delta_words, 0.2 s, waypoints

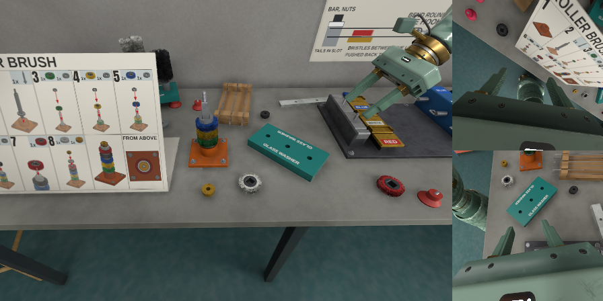R 305 262 401, -63 77 -11, -19 -1 98, 56. L -491 110 245, 2 99 12, 91 -7 41, 82. Base. Head 0 46. Camera 417, 0 72 70, 100 0 0

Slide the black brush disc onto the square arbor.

R left 1 tipnear 1 L left 100 down 10 near 10 tipnear 5 ccw 11 B500501500 E499500
